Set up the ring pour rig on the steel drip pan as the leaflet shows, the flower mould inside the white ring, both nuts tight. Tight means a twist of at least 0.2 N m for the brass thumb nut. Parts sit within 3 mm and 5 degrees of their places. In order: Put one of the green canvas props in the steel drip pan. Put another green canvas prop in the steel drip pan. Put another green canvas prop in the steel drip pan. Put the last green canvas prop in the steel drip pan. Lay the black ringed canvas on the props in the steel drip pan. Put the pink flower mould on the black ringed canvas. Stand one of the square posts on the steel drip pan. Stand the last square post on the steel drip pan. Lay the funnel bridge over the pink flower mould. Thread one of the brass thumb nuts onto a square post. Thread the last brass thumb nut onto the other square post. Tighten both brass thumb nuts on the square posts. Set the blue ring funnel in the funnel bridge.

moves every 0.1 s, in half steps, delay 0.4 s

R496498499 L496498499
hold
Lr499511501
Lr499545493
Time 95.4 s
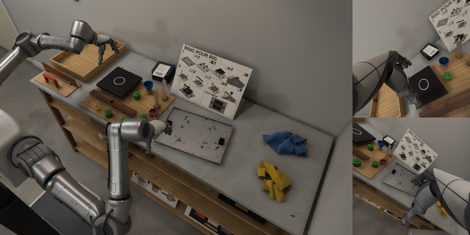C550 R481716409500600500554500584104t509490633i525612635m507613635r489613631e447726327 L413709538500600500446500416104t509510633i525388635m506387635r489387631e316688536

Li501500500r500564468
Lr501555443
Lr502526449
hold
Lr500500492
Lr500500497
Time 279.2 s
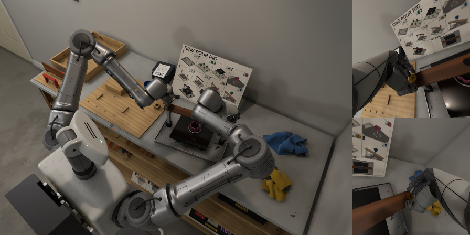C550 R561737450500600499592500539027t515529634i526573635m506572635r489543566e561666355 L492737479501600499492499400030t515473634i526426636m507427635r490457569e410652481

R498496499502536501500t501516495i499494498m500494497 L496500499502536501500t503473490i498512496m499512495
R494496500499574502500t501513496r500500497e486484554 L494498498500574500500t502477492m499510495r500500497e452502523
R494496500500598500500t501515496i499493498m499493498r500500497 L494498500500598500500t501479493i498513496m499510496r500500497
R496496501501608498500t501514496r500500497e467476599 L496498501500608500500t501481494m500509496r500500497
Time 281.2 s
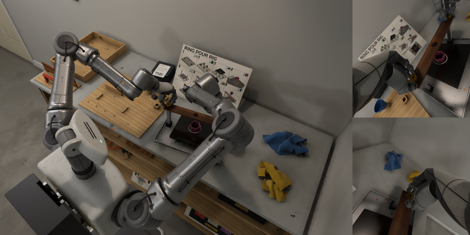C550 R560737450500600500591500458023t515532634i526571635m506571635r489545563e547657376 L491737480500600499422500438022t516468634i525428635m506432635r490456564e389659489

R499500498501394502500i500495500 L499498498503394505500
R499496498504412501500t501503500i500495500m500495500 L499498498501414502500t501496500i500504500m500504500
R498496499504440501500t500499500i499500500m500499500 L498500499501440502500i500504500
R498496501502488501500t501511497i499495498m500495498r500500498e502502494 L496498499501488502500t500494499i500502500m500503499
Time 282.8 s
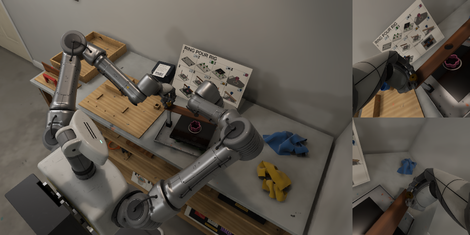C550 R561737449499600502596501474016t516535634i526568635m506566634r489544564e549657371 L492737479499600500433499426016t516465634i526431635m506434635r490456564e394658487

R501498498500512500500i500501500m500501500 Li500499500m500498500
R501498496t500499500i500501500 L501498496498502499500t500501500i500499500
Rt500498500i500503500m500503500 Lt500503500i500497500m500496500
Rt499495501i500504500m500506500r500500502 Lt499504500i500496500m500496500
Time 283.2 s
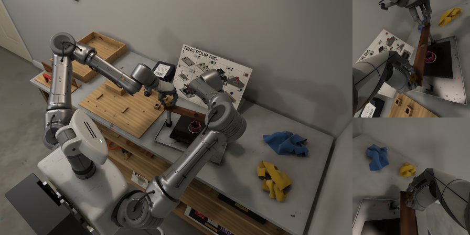C550 R560737450500600501561500421018t516533634i526569636m506567635r489544564e539657386 L491737479499600501402499482018t516466634i526430635m506434635r490456564e382661489

Rr500500504 Li500497500m500496500r500500501
Rr500500505 Lt500503500i500499500m500497500r500501503
R501498496i499500500r500500504 L501498496i500501500r500501505
R502500494r500500503 Lt500502500m500498500r500500505
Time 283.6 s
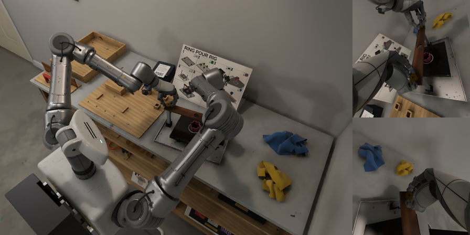C550 R560737450500600501557500418021t516532634i526571635m506568635r489544564e538657387 L491737479500600500401500487022t516467634i526428635m506432635r490456565e381661489

Rm501501500 L501498496
Lm500499501
Rr500500501 Lr500500501
hold
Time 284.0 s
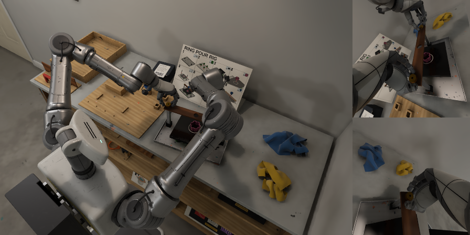C550 R560737450500600500557500418030t515528634i526574635m506573635r489543569e538657387 L492737479500600500401500487029t515471634i526425635m506427635r490457567e382661490

R499498498500488500500 L499498498500488500500
R499498498500466500500 L501496498500466500500
R499496498500438500500e511484468 L501496496502438501500e529496500
R499496496500412500500 L499498496502412501500
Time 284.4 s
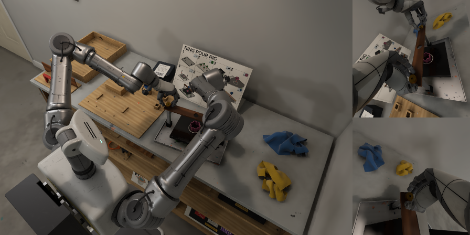C550 R561737449500600500557500418030t515527634i525574635m507574635r489543571e539657387 L492737479500600500401500487030t515472634i526426635m506426636r490457571e382661490

R500498494501396498500 L500498494500396500500e578474483
R502498494502392501500 L502498494502390501500
R504500495502392501500e550504406 L504500495501390502500e613462462
R503500497502390501500 L504500495501390502500
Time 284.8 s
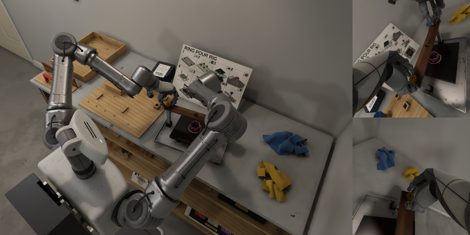C550 R560737450500600500581500442030t515527634i525574635m507574635r489543571e540655382 L492737479500600500411499454030t515472634i526426635m506426636r490457571e384661489

R499498498502390501500t501504500i500497500m500497500 L499498496503392503500t500498501i500503500m500504500
R499498498501390502500t501506500i500495500m500495500e547532403 L499498498503390503500t501496501i500505500m500506500e606484449
R501500496502402501500i500495500 L499500498501402504500
R501498498504424501500t501504500i500496500m500495500 L499500498501426504500i500502500m500501500
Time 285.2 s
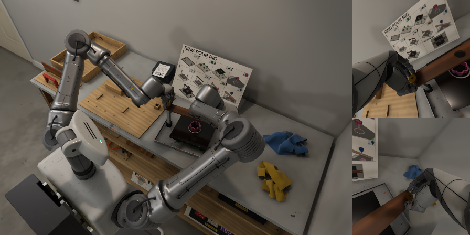C550 R561737449501600499598500519030t515527634i525574635m507574635r489543571e549652364 L492737479501600498473499404030t515472634i526426635m506426636r490457571e402654484

Rt500507498i500497499m499498499r500500499 L496500499t501492498i500504499m500504498r500500499
R498496501502514501500t501515495i499493497m499494497r500500497e497496510 L496498501499512502500t501485496i499507498m500508497r500500497
R494498500502558501500t502519494i499491497m499493497 L494498500500556500500t502482494i499509497m500510496
R494496500500588500500t501515495r500500497e474478568 L494498500500588500500t501484495m500509497r500500497e436504534
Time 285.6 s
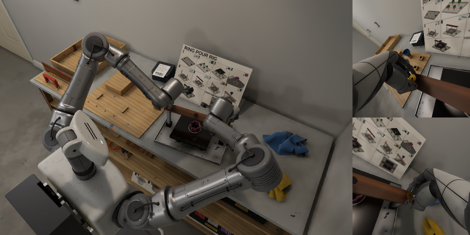C550 R561737449501600499558500581021t515532635i525570636m507570635r489543571e558658345 L492737479501600500546500411022t515469635i526431635m506431636r490457571e422651475

R496496499500604500500t501516495i498490498m500493498r500500497 L494498498500604500500t501485495i499508498m500508497r500500497
R498496501500610500500t501516495i498490497r500500497e453474605 L496498501498610499500t501486496i499507498r500500497e401522548
R498496501498612499500t501515495r500500497 L496498501499612498500t501486496r500500497
R496498499498612499500t500513496i499492497m500495498r500501497 L496498499499612498500t501487496i498506498m500507497r500500497
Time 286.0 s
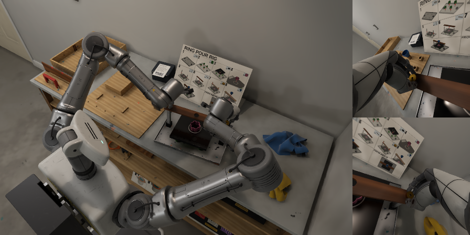C550 R561737449500600500572500569017t516536634i526569635m506568634r489543569e559658345 L492737479500600500528500404018t516466634i526432635m506432635r490457568e422651475

R496496499499610498500t500512496i499493498m500496498r500501497e447506605 L498496499499610498500t501488497m500507498r500499497e400540536
R498496499496612499500t500510497m500497499r500501497 L498498499499610498500t501489497i499505499m500506498r500499497
R498496499496598499500t500505498i499497499m500499499r500500499 L499496498499598498500t500494498i500503499m500503499r500500499
R499498498498576499500t500501500i499500500m500499500r500499502 L501498498499576498500t500499500i501500500m500500499r500501502e466508503
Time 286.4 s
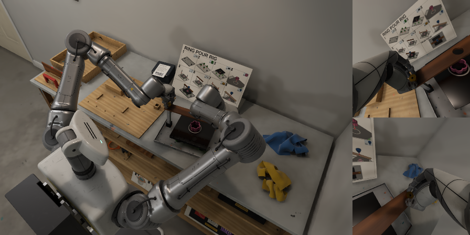C550 R561737449499600501600501495016t516535634i526568635m506567634r489543565e550653364 L492737479499600500449500414018t516466634i526432635m507432635r490456565e402655485

R501498496t500499500m500501500 L501498498t500500499m500499500
R502496494498488499500i500501500e497498503 L501496496499488498500t500501500i500499500m500499500
R499498496500444500500i500501500m500501500 L499496496498444499500i500499500m500499500
R499498496500412500500t500500499i500502500m500501500 L499498496500412500500i500498500m500499500
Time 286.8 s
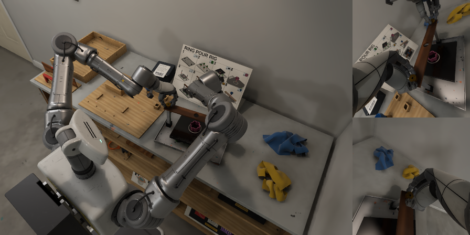C550 R560737450500600501569500428018t516534634i526568635m506568634r489544562e541655382 L492737479499600501404499472019t516467634i526432635m507432635r490456562e384661490

R499498496500396500500t499497500i500504500m500505500e538486428 L501498496502396501500t500503500i500496500m500496500e577478485
R501498496500392500500t499496500m500505500 L504498495502390501500i500496500
R501498496502390501500i500502500m500503500r500500501e550504406 L502498494502390501500r500500502e609462461
R501500496502390501500r500500504 L501500496502390501500t500502500m500498500r500500504
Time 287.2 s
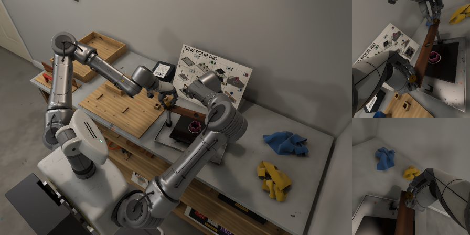C550 R560737450500600500581500441021t516532634i526570635m506569635r489544565e540655382 L491737479499600499411499454022t515469634i526431635m507430635r490457564e384660489

R499500496502390501500t501504500i500496500m501497501r500500507 L501498498501390502500t501496500i499503500m500504500r500500507e614474450
R499500498501390502500i500495500m501497501 L499498498501390504500i499504500m500505500
R501498498503402503500i500495500m500496500r500500503e533530420 L499498498501402504500
R501498498504424501500i499498500m500498500 L499498498501424502500t500497500i500504500m500503500
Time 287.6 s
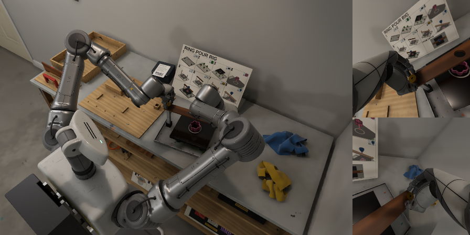C550 R561737450500600499598500519029t515529634i526574635m506574635r489543565e549652365 L492737479501600499472499404029t515471634i526427635m507427635r490457565e402655485

R498496499504464501500t501511497i499495498m500494498r500500498 L496498499501464502500t501490497i500504499m500505498r500500499
R496496499502514501500t502521493i498491497m500490496r500500497 L496498499501514502500t502479493i499509497m499510496r500500497
R496496501502556501500t502523492i499489496m499489495r500500497 L494500498499556502500t502474490i498511496m499512494e468498516
R496496501500588500500t502521493r500500497e476478570 L494498500500588500500t502479492m499510495r500500497
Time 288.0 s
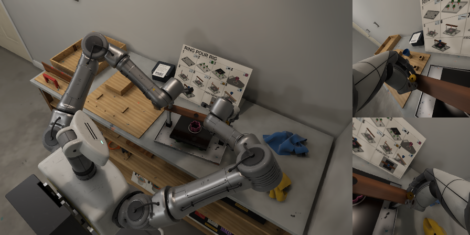C550 R561737449500600499558500581021t516532634i526569635m507570635r489543571e558658345 L492737479501600499546499411022t515468634i525430635m507431635r490457571e422651475

R496496499500606500500t501520493r500500497 L494498500500604500500t501479493m500510496r500500497
R496496501500610500500t501519493i498491497m500490496r500500497e453474605 L494498500500610500500t501480494m500509497r500500497
R496496501498610499500t501518494i498492498r500500497 L496496501499610498500t501481494r500500497
R496496499496610499500t501517495m500491497r500501497 L496498501499610498500t501483494i499509497m500508497r500500497e392540544
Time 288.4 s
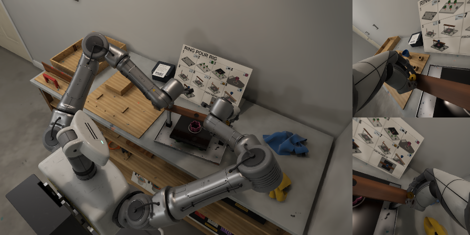C550 R561737449500600501572500569017t516535633i526567635m507569635r489543569e559658345 L492737479500600500529500404016t516465633i526432635m506433634r490457569e422651475

R496496499496610499500t501516495i499492498r500501497 L498498499499612498500t500485495i499508498m501507497r500499497
R498496499498610499500t501515495i499493498m499492497r500501497e450516600 L499498498499612498500t500488496i499507498m501506498r500499497
R498498499498596499500t500508498i499497499m500496498r500500499 L498498499499598498500t500494498i499504499m500503499r500500499
R498498499498574499500t500501500i499500500m501500500r500499502 L498498499499576498500t500499500i499500500m499500500r500501502
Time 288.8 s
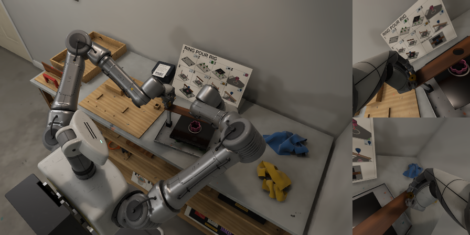C550 R561737449499600501600501494017t516535633i525567635m507569635r489544565e550653364 L492737479499600500450499413016t516465634i525432635m506433635r490457565e402655485

Rt500499500i500501500m500501500 L501498496499536498500t500500501e488500499
R499498496498488499500i500501500 L501496496499486498500t500500499i500499500m500499500
R500498494498444499500t500500499i500501500m500501500 L499496496500444500500t500500499i500499500m500499500
R499498496500412500500t500500499i500501500e526480445 L499498496500412500500t500500499i500499500m500498500
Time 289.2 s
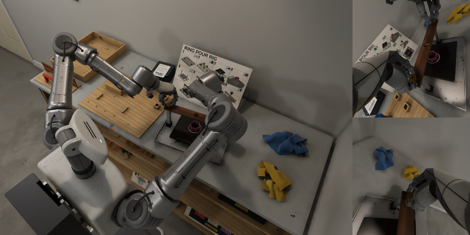C550 R561737450500600501569501427018t516534634i525567635m507569635r489544562e540655382 L492737479499600500404499472017t516466633i526431635m506433635r490456562e384661490

R499498496500396500500t499497500i500504500m500504500 L501498496500396500500t499503500i500496500m500496500
R502498494500390500500t499496500m500504499 L502498494502392501500t499504500e598466472
R501500496502388501500m500502500e552506405 L502500494502390501500
R501500496501390502500r500500502 L504498495503390503500m500498500r500500502
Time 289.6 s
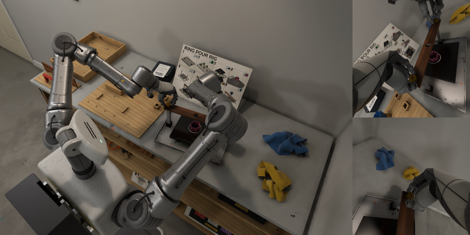C550 R561737450500600500581500441021t516533634i525569635m507571635r489544564e540655382 L491737479499600499411499454021t516467633i526429635m506431635r490457565e384661489

R501498496501390502500t500503500i500497500m500496500r500500507e552526400 L501498496501390502500t500497501i500503500m501504500r500500507e614474450
R501500498501390502500t500503501i500496500m500495500 L499498498501390502500t500497501i500504500
R499498498504402501500i500496500m500495500e535530423 L499498498501402504500i500504500m501505500
R499498498504424501500t500503500i500497500m500496500 L499498498501424504500t500497500i500504500
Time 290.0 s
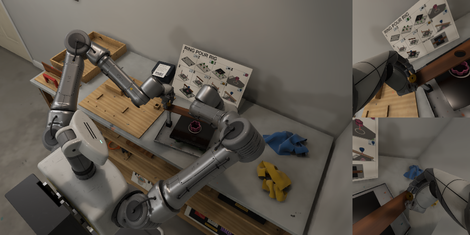C550 R561737449501600499598499519029t515529634i525572635m507574635r489544564e549653364 L492737479501600499473499404028t515471633i526426635m506428635r490457565e402654484

Rt500506498i500497499m500497499 L496498499501464502500t500495499i500501500m500502499
R496498501502512501500t502519494i499491497m499492497r500500497 L496500501501514502500t501486496i499505498m499506497r500500497
R494496500502556501500t503527491i498486496m499489495 L494500500500556500500t502480493i499508497m499509496
R494496500502588501500t502523492i498487496m499490496r500500497e474480568 L494498500500588500500t501486496i499507498m500507498r500500497e437504532
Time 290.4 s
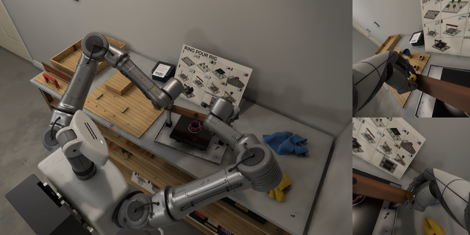C550 R561737449501600499559500581022t515531634i525569635m507569635r489543571e559658345 L492737479501600499546499411022t515468634i526430635m507431635r490457571e422651475

R496496501500606500500t502521493r500500497 L496498499500604500500t501486496i499508498m500507498r500500497
R496496501498610499500t501517494i498489496m500493497r500500497e452474607 L496498499498610499500t501485495i499509498m500508497r500500497
R496498501498610499500t501514495i498491497m500495498r500500497 L496498501499612498500t501484495r500500497
R496498501498610499500t500512497i499492498m500496499r500501497e445492611 L496498501499610498500t501484495r500500497e392540544
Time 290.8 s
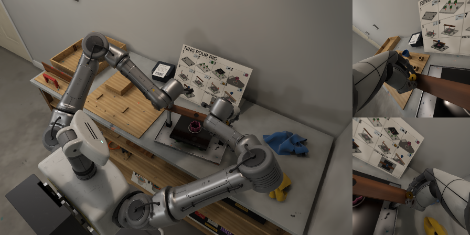C550 R561737449500600500572500569016t516535633i526568635m506566634r489544569e559658345 L492737479500600500529500404017t516465633i526430635m506433634r490457569e422651476

R498496499498612499500t500511497i499493498m500497499r500501497 L498498499499610498500t500486496r500499497
R498496499496612499500t500510497r500501497 L499498498499610498500t500487496i498508498m500507498r500499497e414534523
R498498499496598499500t500506498i499496499m500498499r500500499 L500496500499598498500t500493498i499504499m500503499r500500499
R499498498498576499500t500501500i499500500m500499500r500499502 L500498500499578498500t500499500i500499500m500499500r500501502
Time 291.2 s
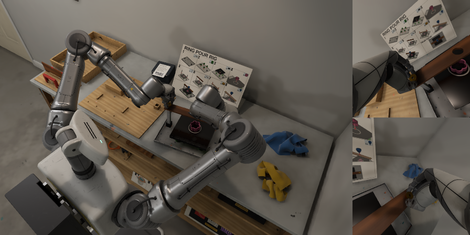C550 R561737449499600501600501495017t516534634i526568635m507566634r489544565e550653364 L492737479499600500450500414016t516465634i526431635m507433635r490457565e402655485

R501498496498548499500t500500499i500501500m500501500 L499498496499550498500t500500499
R501498496498520499500t500500499i500501500 L499498496499520498500t500501500i500499500m500499500
R499498496500506500500t500500499i500501500m500501500 Li500499500m500499500
Ri500502500m500501500 Lt500501500i500499500m500498500
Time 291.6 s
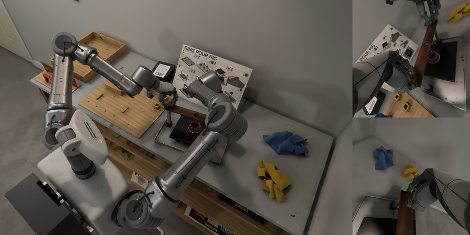C550 R561737450500600501569500427018t516533634i526568635m507566635r489545562e541655382 L492737479499600501404499472017t516466634i525431635m507433635r490456563e385660489

Rt499496501i500504500m500504500 Lt499504500i500496500m500495500
Lt500503500m500496500
Lt499503500i500498500m500496500r500500502
Rt500499500i500501500m500502500r500500503 Lt500502500r500500504
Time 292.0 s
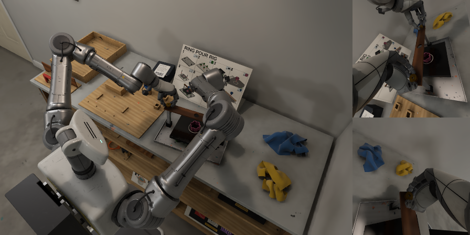C550 R561737449500600500557500418021t515531633i526570636m507568635r489544565e539657387 L492737479500600500401500487021t516467634i526429635m507432635r490457565e382661490

R501500498500492500500m500502500r500500505 L501498498500494500500t500502500r500500505
R499498498500472500500i500501500r500500505 L501498498500474500500
R499498496500448500500t500499500m500502501r500500504e510484474 L501496496500448500500r500500502e523496498
R499498496500420500500 L499496496500418500500r500500501
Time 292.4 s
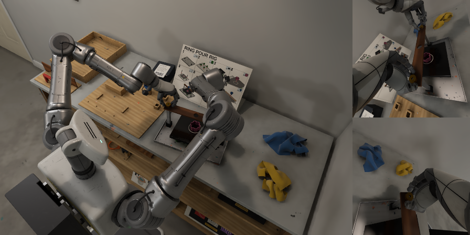C550 R561737449500600500557500418028t515528634i526573636m507571635r489544565e539657387 L492737479500600500401500486028t515470634i526425635m507427635r490457566e382661490

R499498496500400500500 L500498494502400501500e570478487
R499498496502392501500 L502498494502392501500
R502498494502390501500e550500406 L502500494501390502500e608464465
R501498496502390501500 L501500496501390502500t500501500r500500501
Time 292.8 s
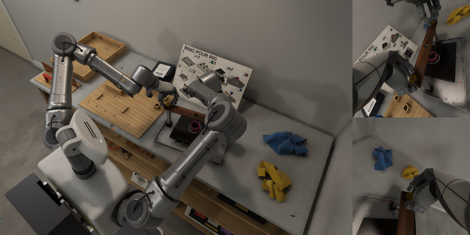C550 R561737450500600500578500437030t515528634i526574636m507574635r489543570e540655383 L492737479500600499409500459030t515472634i526426635m507426635r490457570e383661490

R501498498502390501500t500502500i500497500m500497500e552524398 L501498496501390502500t500499500i500502500m500501500e614470450
R501498498501390502500t501505500i500495500m500494500 L501498496501390502500t501497500i500505500m500504500
R499498496501398502500i500494500e539532415 L499498498501398504500
R499498498504418501500t501504500i500495500m500496500 L499498498501418504500i500505500m500504500
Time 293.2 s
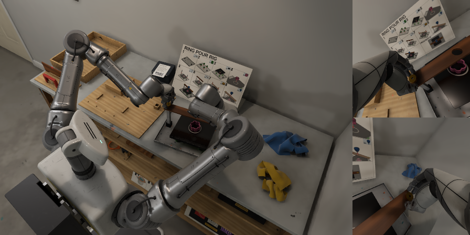C550 R561737449501600499599500513031t515527634i526574636m507574636r489544571e549653366 L492737479501600499466499406030t515472634i526426635m507426635r490457571e400655485

R498496499504450501500i500498499m500498499 L496500499501450502500t500497500m500504500
R498496501504500501500t501508498i499496499m500496498r500500499 L494500498501498502500
R496496501502544501500t501516495i498493497m500493496r500500497e491492531 L494498500499544502500t500500501m500499500
R494498500500580500500t501517495i498492498m500493497 L494498500500580500500t500493499i499504499m500503499r500499499
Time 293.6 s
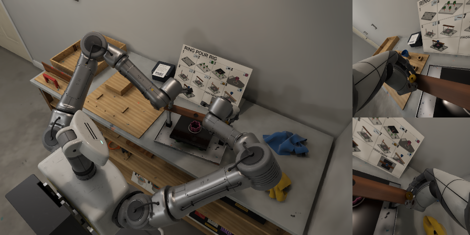C550 R561737449501600499561501579022t515531634i526569636m507569636r489544571e558658346 L492737479501600499542499409023t515469634i526430635m507430635r490457572e421651476

R496496501500602500500t501516495i499491497m500493497r500500497e464472588 L494500500500602500500t501482494i498509497m500508496r500500497e422510540
R496496501500610500500t501515495r500500497 L496500499500610500500t502476491i498512496m499511495
R496496501498610499500t501515495m499493498r500500497e448480608 L496498499499610498500t501482494m500508497r500500497e396530549
R498496501499610498500t501514496r500500497 L498498499499610498500t501484495r500500497
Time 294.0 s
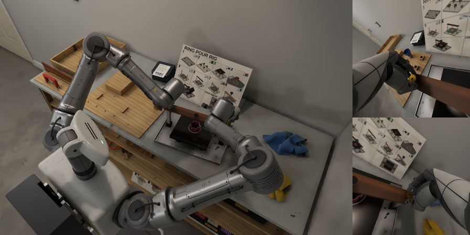C550 R561737449500600500568500573017t516534634i526568635m507566634r489544569e559659344 L492737479500600500534500406021t515469634i526432635m507431635r490457572e423651475

R496496499499612498500t501514496i498492498m499494498r500501497e446500607 L498496499499612498500t501485496i498511497r500500497
R498496499498612499500t501513496m500495498r500501497 L498498499499612498500t500486496i498510497m500507498r500500497
R498496499498604499500t500509498i499495499m500497499r500500499 L498498499499604498500t500491497i499506498m500505498r500500499e429524515
R499498498498582499500t500502500i500499500m500499500r500499501 L498498499499584498500t500497499i500501499m500501499r500500501
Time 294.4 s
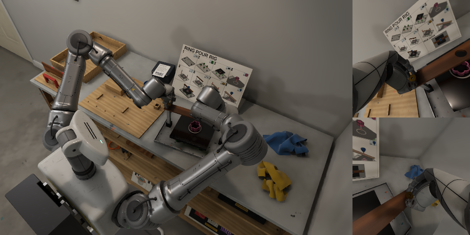C550 R561737449499600501600501501017t516534633i527568635m507566634r489544566e551654362 L492737479499600500455500410016t516465633i526433635m506433634r490457568e404654484

R501498496498550499500t500499500i500500499m500501500r500499502 L501498498499550498500t500499500i500499500m500499500r500500502
R501498496498502501500i500501500 L501498496499502498500t500499500i500499500m500498500
R499498496498456499500m500501500e505490483 L501496496498456499500t500500499i500499500
R499496496500422500500t500500499i500501500m500501500 L499498496500420500500t500500499i500499500m500498500
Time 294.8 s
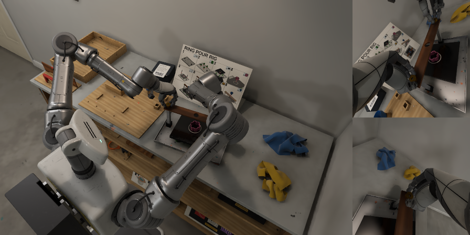C550 R561737450500600501571501430017t516533634i526568635m506566635r489544563e541655381 L492737479499600501405499468017t516467634i526434635m507434634r490457565e385661489

R499496496500400500500t500497500i500504500m500504500 L499498496500400500500t500503500i500496500m500496500e570480489
R499498496500390500500t499496500i500505500m500505500 L502498494502392501500t499504500i499496500
R502500494502390501500i500503500m500504500e550502406 L502498494502388501500e608462465
R501500496502390501500m500503500r500500503 L503498497502390501500i500498500m500498500r500500502
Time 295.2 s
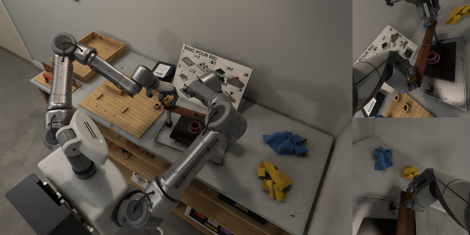C550 R561737450500600500578500437020t515532634i527570635m506567635r489543565e540656383 L492737479499600499409499459021t516468634i526431635m507431634r490457567e384661489

R499498498502390501500t500502500i499497500m501498500r500500507e552524398 L501498496501390502500t500498501i500502500m500501501r500500504e614470450
R499498498501390502500t501505500i499495500m501496500 L499498498501390504500t500497501i500505500m500503501
R501498498501398502500t501504500e537530415 L499498498503398505500
R501498498504416501500t501504500i500496500m500497500 L499498498501418502500t501495500i500504500m500504500
